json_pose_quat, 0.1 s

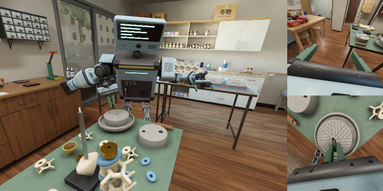R 467 -125 128, 12 26 -96, 49 -86 -17, 11. L 239 528 184, 95 -17 -26, -21 -97 -11, 110. Base. Camera 1183 54 449, -94 1 -33, -1 100 4
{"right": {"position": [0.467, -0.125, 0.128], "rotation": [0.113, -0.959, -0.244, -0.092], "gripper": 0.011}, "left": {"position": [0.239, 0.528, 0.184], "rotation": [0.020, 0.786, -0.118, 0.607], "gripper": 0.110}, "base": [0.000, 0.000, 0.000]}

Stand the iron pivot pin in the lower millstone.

{"right": {"position": [0.470, -0.124, 0.129], "rotation": [0.121, -0.974, -0.190, -0.030], "gripper": 0.000}}
